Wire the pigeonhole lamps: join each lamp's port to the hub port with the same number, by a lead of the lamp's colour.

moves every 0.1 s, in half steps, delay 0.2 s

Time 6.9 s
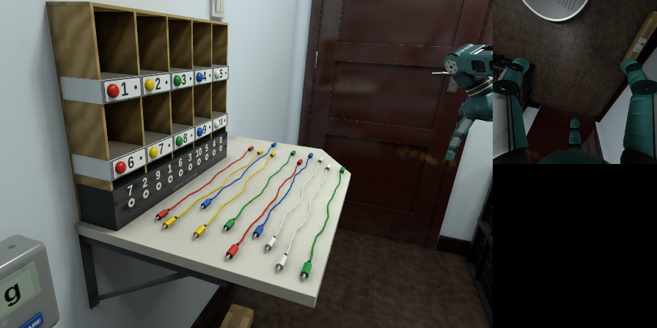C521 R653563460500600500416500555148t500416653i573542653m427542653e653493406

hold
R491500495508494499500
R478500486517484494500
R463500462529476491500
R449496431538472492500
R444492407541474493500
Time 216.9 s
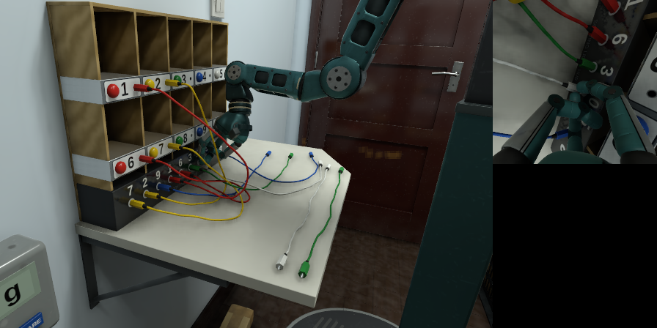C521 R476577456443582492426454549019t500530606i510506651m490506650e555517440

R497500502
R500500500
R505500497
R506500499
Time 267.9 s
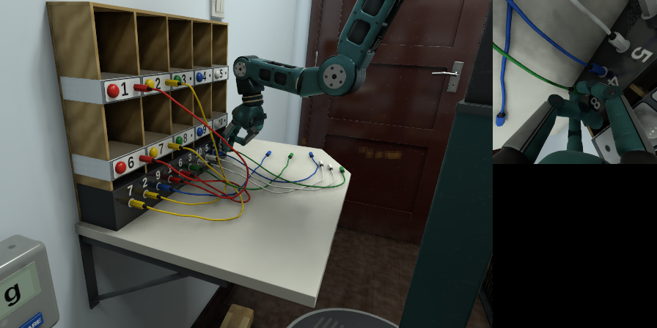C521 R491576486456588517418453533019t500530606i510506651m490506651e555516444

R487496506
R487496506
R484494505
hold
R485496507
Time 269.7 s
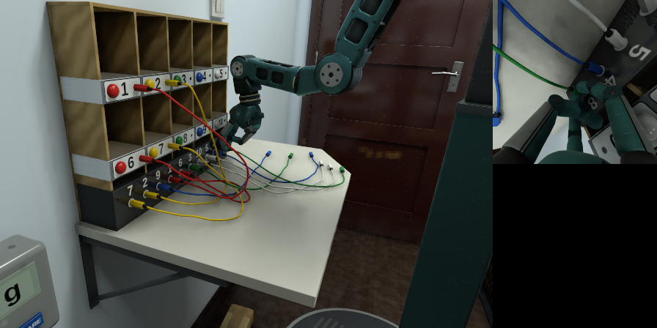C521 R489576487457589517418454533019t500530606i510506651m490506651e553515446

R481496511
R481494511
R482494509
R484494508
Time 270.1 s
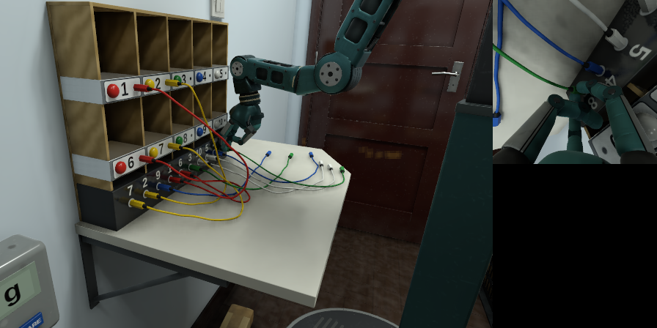C521 R489576487457589517417454533019t500530606i510506651m490506651e553515446

R492496502
R502498499
R503498498
hold
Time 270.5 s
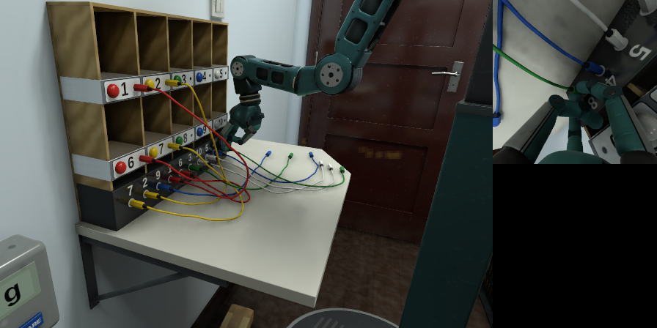C521 R489576487456588517418453533020t500530606i510506651m490506651e553515446

hold
Ri510506500m490506500
Ri511506498m489506498
hold
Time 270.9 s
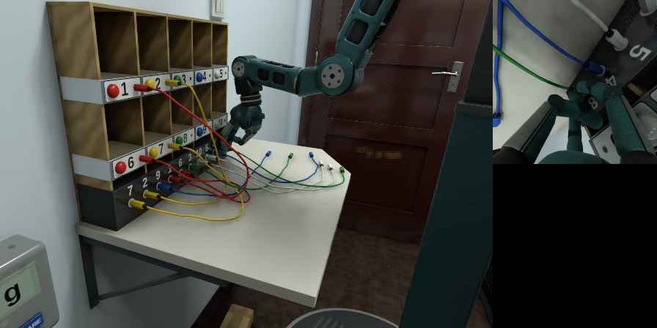C521 R489576487456588517418453532020t500530606i510506651m489506651e554516445

Ri507504501m493504501
Ri500500503m500500503
Ri497498503m503498503
hold
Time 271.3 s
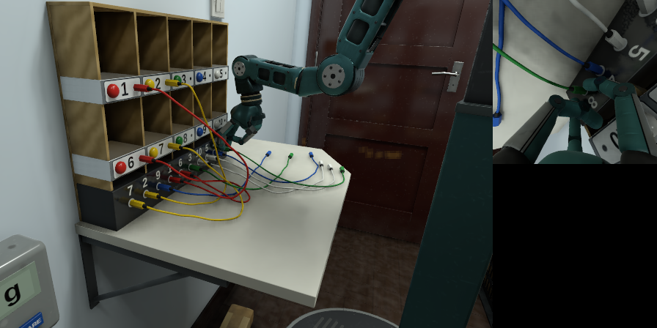C521 R489576487456588517418452532036t500530606i521512650m479512650e555516445

hold
hold
R516482495
R534464486504504500500
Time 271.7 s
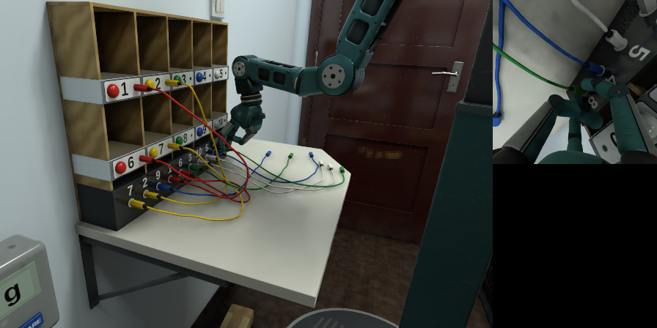C521 R489576487456588517418452532031t500530606i518510652m482510652e555516445

R554464469523520500500
R570472453543538502500
R584480434546540502500
R587486421537534503500
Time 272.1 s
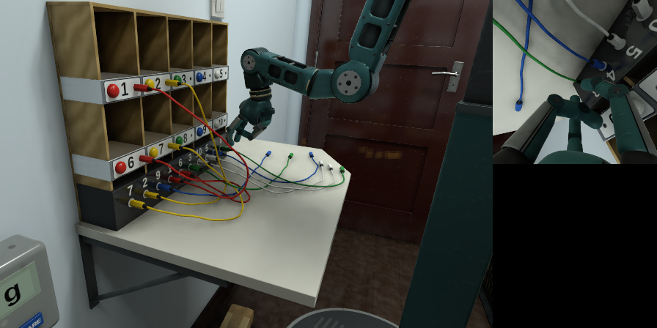C521 R498570483458585532422449535030t500530606i517510652m483510652e562518439

R576490406526522505500
R559488398519512507500
R537472395512506516500
R512452397506502529500
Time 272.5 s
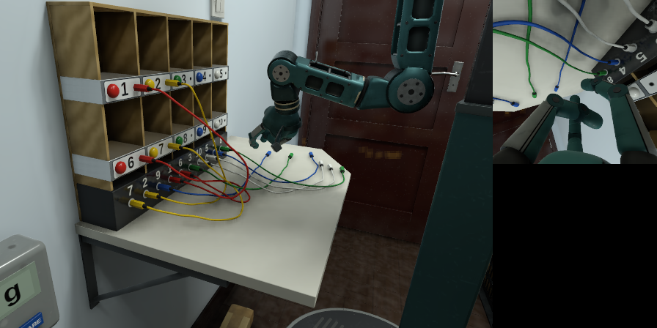C521 R516566465466572561431437536030t500530606i517510652m483510652e585520427

R491430405498506539500
R479416417489510544500
R478412418481510545500
R484416413472506543500
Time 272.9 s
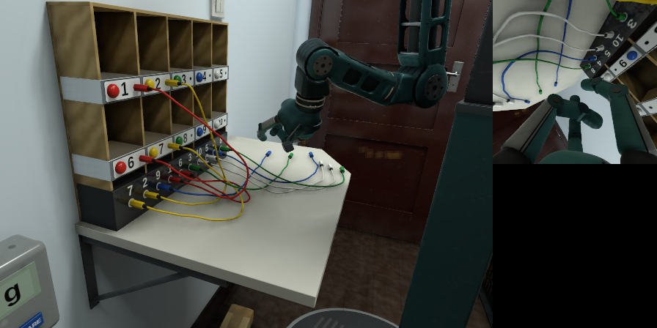C521 R517553444454560565450422537030t500530606i517510652m483510652e595518434

R503436402470498532500
R521462393471488518500
R536498394479472501500
R546530399490460487500
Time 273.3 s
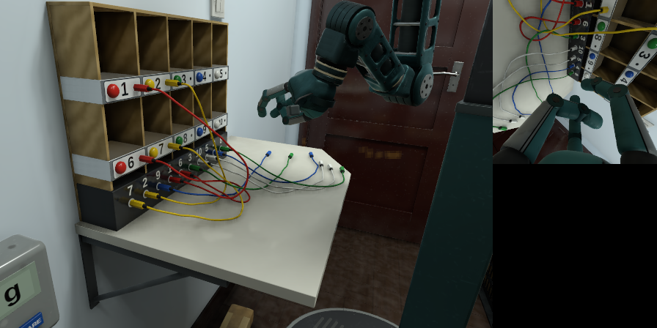C521 R516537423439557555472420553030t500530606i517510652m483510652e592519440

R551556410504448479500
R548570421515438474500
R534566425518430480500
R518550423513426487500
